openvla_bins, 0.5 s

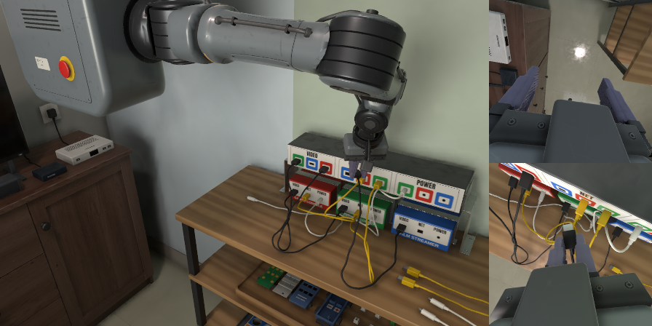R 292 22 991, 6 62 78, 100 -3 -6, 19. L -399 -304 1372, 5 89 46, 80 24 -55, 94. Base. Camera 704, -5 -89 -46

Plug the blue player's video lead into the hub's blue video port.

69 105 180 131 192 163 1 128 128 128 128 128 128 255 128 128 128
